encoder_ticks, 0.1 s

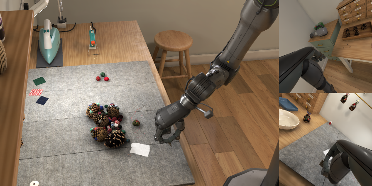R joints -14 18 129 -7 -88 43, 404 -424 804, 0 0 -100, 76 -65 0, 0, tips 21 47 128, 23 62 129, 8 54 75, -12 50 67, -26 49 61. L joints 33 13 97 10 -93 11, 728 266 950, 0 0 -100, -100 0 0, 114, tips 18 13 147, 25 -124 148, 5 -124 149, -15 -125 145, -33 -123 122. Torso joints 798. Camera 1256 2 1721, -67 -44 -59, -56 83 3
1892,2256,3521,1965,1047,2543,0,21,47,128,23,62,129,8,54,75,-12,50,67,-26,49,61,2428,2201,3156,2161,995,2169,114,18,13,147,25,-124,148,5,-124,149,-15,-125,145,-33,-123,122,798

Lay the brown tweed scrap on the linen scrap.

1892,2259,3519,1968,1048,2544,0,21,53,125,23,57,127,8,54,74,-12,52,67,-26,49,61,2428,2201,3156,2161,995,2169,114,18,13,147,25,-124,148,5,-124,149,-15,-125,145,-33,-123,122,798
